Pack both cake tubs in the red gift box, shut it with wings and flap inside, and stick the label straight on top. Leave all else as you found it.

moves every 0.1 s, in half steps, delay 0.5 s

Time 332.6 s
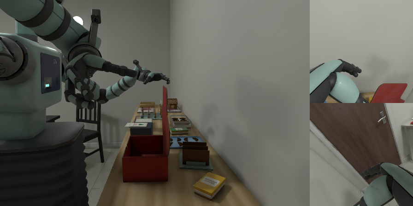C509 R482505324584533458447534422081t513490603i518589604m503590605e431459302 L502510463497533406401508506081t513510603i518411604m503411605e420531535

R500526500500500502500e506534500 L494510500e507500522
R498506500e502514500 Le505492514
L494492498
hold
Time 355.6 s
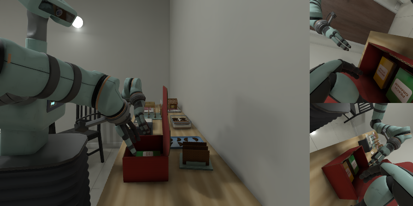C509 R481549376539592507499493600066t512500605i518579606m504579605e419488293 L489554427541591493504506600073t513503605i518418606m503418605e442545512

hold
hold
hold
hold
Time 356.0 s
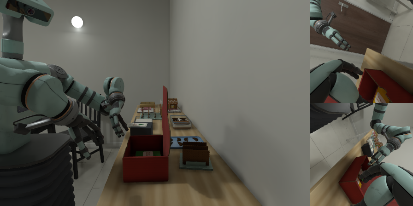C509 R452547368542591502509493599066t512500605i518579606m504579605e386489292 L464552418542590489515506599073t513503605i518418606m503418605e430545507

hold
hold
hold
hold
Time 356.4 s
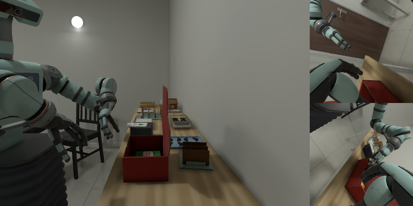C509 R449548367541591502511493599066t512500605i518579606m504579605e382490292 L463553417541591488516506598073t513503605i518418606m503418605e429545507

hold
hold
R514490507498498500500 L505490518498506496500t500497500i500502500m500504500
R535482514498494500500 L514482537496512490500t500491500i500508500m500509500
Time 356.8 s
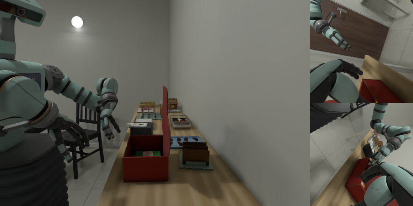C509 R448548367541591501511493599066t512500605i518579606m504579605e382489292 L461552417541590488517506598073t513503605i518418606m503418605e429545507

R557472525496490500500 L525476557491520488500t500489500i500510500m500512500
R574464534494488500500 L536468572489526487500t500490500i500510500m500512500
R580458540492484502500 L540466582489528485500t500490500i500510500m500511500e476492549
R578456540490480502500 L540466586487528485500t500491500i500509500m500505500e478496539
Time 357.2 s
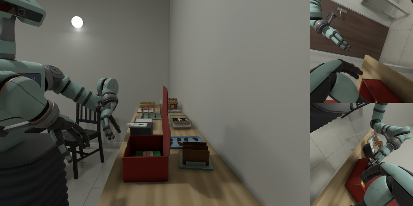C509 R449548367541591501511494599066t512500605i518579606m504579605e384492292 L462553417541590487517506598073t513503605i518418606m503418605e429545508

R578458538488476501500 L542474584485528483500t500498500i500504500m500504500
R578460538488474501500 L542480582485526483500t500497500i500503500
R580460538488472499500 L544488582485526483500t500499499i500503499
R580462538490474497500 L546494578485524481500t500494499i500506499m500502499
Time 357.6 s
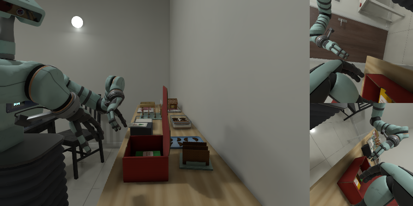C509 R463542373539592502503497600066t512500605i518579606m504579605e402506296 L469547430546585474534510594049t513492605i518429606m503432605e425543519

R580464538490476495500 L548500572485522479500t500499500i500501500m500501500
R580466536488476493500 L547506566485522477500t500499500i500499500
R576476532488476491500 L547508560487522477500
R567490527490478491500 L547510552489522475500
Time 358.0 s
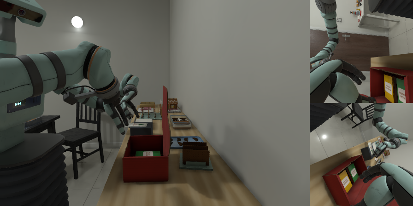C509 R481534381537593501484505599066t512500605i518579606m504579605e424508310 L480542447548575455554515583038t513486605i518436606m504437605e421542525

R541510514492486492500 L544510542491522474500
R514524501496494496500 L542510530491520474500
R502518494 L539510512491520474500
L532510494493520476500
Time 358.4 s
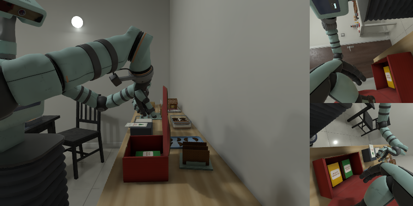C509 R499527389539592501465514592066t512500605i518579606m504579605e439503329 L491542462549561438570515570033t513484604i518438605m504438605e423541524

R498498496 L521508477497514484500
L512506469500506492500
L505502480
L498498492502500500500
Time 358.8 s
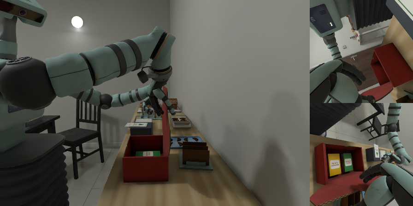C509 R507530392542591500456520588066t512500605i518579606m504579605e442504335 L501545471548544424582507556033t513484604i518438605m504438605e431535517

L496496498
hold
hold
hold
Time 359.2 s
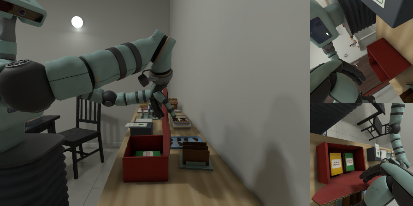C509 R508530391542591500457520588066t512500605i518579606m504579605e442504335 L506547466545537419588500548033t513484604i518438605m504438605e435532511

hold
R496498500 L496496498
L494496496
R496496500
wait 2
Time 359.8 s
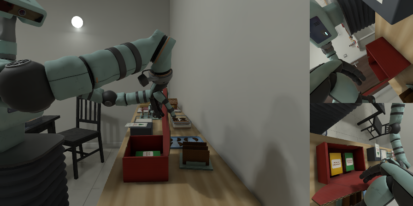C509 R508530391542591500457520588066t512500605i518579606m504579605e442504335 L506547466545538419588500548033t513484604i518438605m504438605e435532511

hold
R500514498498494500500 L499500488t500495500i500505500m500505500
R504530498496488500500 L503502478
R506536496494486498500 L505504474i500505500m500505500
R504536496496488498500 L503504474t500496500i500505500m500505500
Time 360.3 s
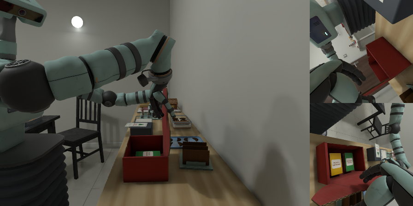C509 R507530391542591500457520588066t512500605i518579606m504579605e442504335 L506547466545538419588500548033t513484604i518438605m504438605e435533511

R502526498 L501502482t500496500i500505500m500505500
R500514500500502500500 L500500492t500496500i500505500m500505500
R496506502504510500500 Lt500496500i500505500m500506500
R494502502506514500500 L494498502t500496500i500505500m500506500
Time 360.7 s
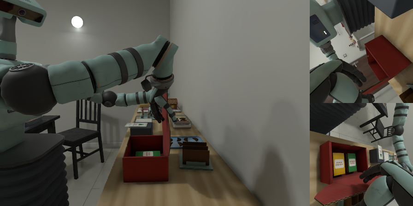C509 R508536391542591501450522584066t512500605i518579606m504579605e443507337 L507548462545537419588500548025t513479604i518442605m504442605e436533508

R494498502508516500500 L492500504500498500500t500496500i500505500m500506500
R494496502510520499500 L492500502500496500500t500496500i500505500m500506499
R490496501512524499500 L486498501500490498500t500496500i500505500m500502499
R486494501512526497500 L478498497498484498500t499500500i500506500m500500499
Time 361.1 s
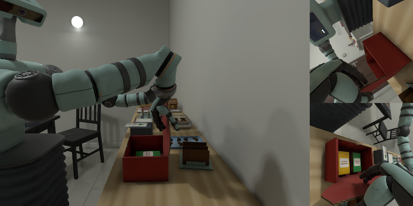C509 R509541391542591501451522585066t512500605i518579606m504579605e442509337 L508549459545537419588500548015t513475604i518448605m504448606e437533506

R482494501514528497500t501500500 L472500493498478500500t500496499i500502499m500503499
R482492503516530497500m499500500 L470500492498474500500t501489496i499506497m500505498
R482492505518532495500t502500500 L469500488498472498500t502482493i499509494m500507497
R482492505518534495500m498499500 L469500484498470498500t502481493i499508495m500507497
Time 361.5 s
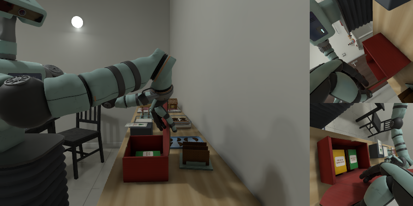C509 R508541392543590501465516592066t512500605i518579606m504579605e440512333 L506549460548537421586500552006t513472605i518454606m503453606e434536509

R482494507520536497500t503501500 L469500480498470498500t502480493i499509495m501508497
R483494511520534497500m498499500 L471500477498468498500
R483494513518534495500t504502500m498500500 L473500473498468498500t503482493i500509496
R481496515518532495500 L474502469498468498500i501510495
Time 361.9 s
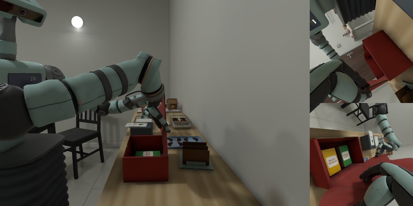C509 R505540392546589501487506599067t511499604i518579606m505579605e435515325 L501550459563536431574500567001t512470604i517459605m503455605e423549514

R481498517518530495500m498501500 L476502467498466496500
R483496519516526495500t504501501 L478502467498466496500
R485496521514522495500m499502500 L484502467498468498500
R487498521512516495500m499503500 L488502465498468498500e471534443
